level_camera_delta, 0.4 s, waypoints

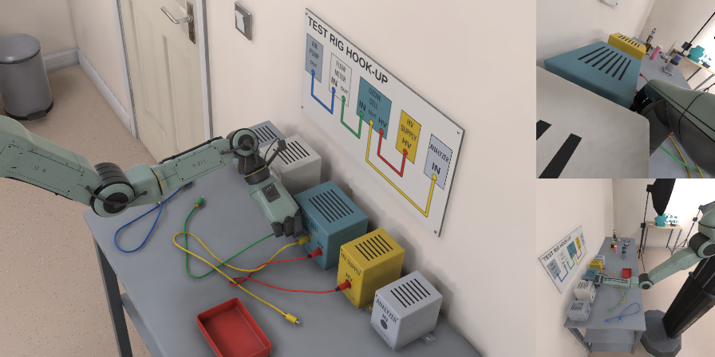R 65 1326 1281, 21 98 5, 47 -6 -88, 1, tips 21 42 127, 24 68 130, 8 55 75, -14 52 67. Base. Camera 1366, 0 67 74, 100 -1 0

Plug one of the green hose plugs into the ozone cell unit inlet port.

R509499509500499500499t504520489i505480487m500500500r500500500 B500500500
